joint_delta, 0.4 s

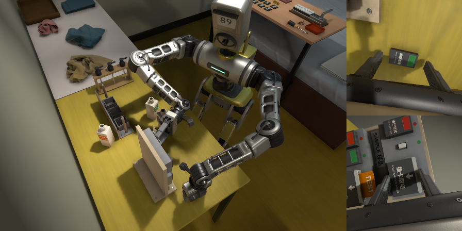R joints 100 18 -119 115 -4 -87 -153, 534 -9 207, 99 15 0, 0 0 100, 57. L joints 98 27 -121 64 109 -69 -82, 562 213 28, 0 0 -100, -92 40 0, 86. Torso joints 328. Base. Camera 877 345 995, -48 -38 -79, -62 78 0

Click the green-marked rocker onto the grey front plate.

R501499504509504489498490 L486495499493493509502475 B501500500
